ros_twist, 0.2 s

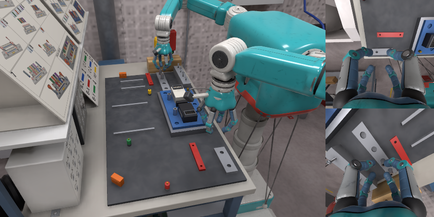R 400 -273 102, 1 1 -100, 16 -99 -1, 30, tips 0 -21 123, 21 0 123, 0 22 124, -22 0 123. L 370 309 199, 0 -1 -100, 69 -72 1, 44, tips 0 29 123, 28 0 123, 0 -28 123, -28 0 123. Base. Camera 625 780 636, -17 -79 -60, -98 21 1

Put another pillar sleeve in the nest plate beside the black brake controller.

right_twist: {linear: {x: -0.008, y: -0.083, z: -0.008}, angular: {x: -0.02, y: 0.04, z: 0.38}}
right_gripper: {position: 0.030}
right_thumb: {thumb_x: 0.000, thumb_y: 0.000, thumb_z: 0.000}
right_index: {index_x: 0.000, index_y: 0.000, index_z: 0.000}
right_middle: {middle_x: 0.000, middle_y: 0.000, middle_z: 0.000}
right_ring: {ring_x: 0.000, ring_y: 0.000, ring_z: 0.000}
left_twist: {linear: {x: 0.000, y: 0.000, z: 0.000}, angular: {x: 0.00, y: 0.00, z: 0.00}}
left_gripper: {position: 0.044}
left_thumb: {thumb_x: 0.000, thumb_y: 0.000, thumb_z: 0.000}
left_index: {index_x: 0.000, index_y: 0.000, index_z: 0.000}
left_middle: {middle_x: 0.000, middle_y: 0.000, middle_z: 0.000}
left_ring: {ring_x: 0.000, ring_y: 0.000, ring_z: 0.000}
cmd_vel: {linear: {x: 0.000, y: 0.000}, angular: {z: 0.00}}
